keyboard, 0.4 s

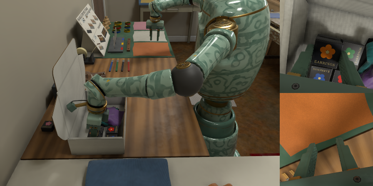R 98 535 1429, 0 100 1, 98 0 -22, 35. L -174 594 589, -17 99 0, -1 0 100, 44. Base. Camera 648, 0 57 82, 100 0 0

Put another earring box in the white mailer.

L> f7 x2
